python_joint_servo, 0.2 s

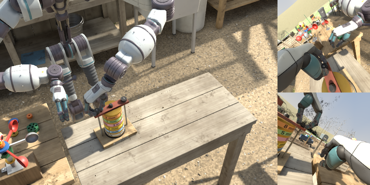R joints 32 61 -69 136 -36 -91 98, 504 -269 934, 57 -22 -79, 73 -30 61, 11, tips 22 42 154, 33 74 154, 9 74 154. L joints 98 24 -99 93 105 -47 -35, 625 -134 1015, 2 0 -100, 9 100 0, 20, tips 24 -38 153, 34 -79 154, 8 -78 153. Torso joints 547. Base. Camera 1568 -449 2088, -61 36 -71, 55 83 -5
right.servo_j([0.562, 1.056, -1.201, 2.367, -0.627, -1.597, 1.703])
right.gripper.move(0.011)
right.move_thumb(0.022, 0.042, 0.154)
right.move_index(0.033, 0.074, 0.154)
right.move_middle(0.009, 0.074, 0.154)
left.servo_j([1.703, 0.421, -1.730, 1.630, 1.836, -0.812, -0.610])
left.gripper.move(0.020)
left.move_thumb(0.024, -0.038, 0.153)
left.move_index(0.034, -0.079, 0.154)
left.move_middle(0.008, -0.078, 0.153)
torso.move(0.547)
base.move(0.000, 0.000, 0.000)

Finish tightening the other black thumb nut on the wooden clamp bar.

right.servo_j([0.563, 1.058, -1.200, 2.367, -0.626, -1.596, 1.703])
left.servo_j([1.590, 0.368, -1.564, 1.509, 1.909, -1.078, -0.960])
left.gripper.move(0.005)
left.move_thumb(0.026, -0.072, 0.139)
left.move_index(0.031, -0.061, 0.148)
left.move_middle(0.008, -0.061, 0.146)
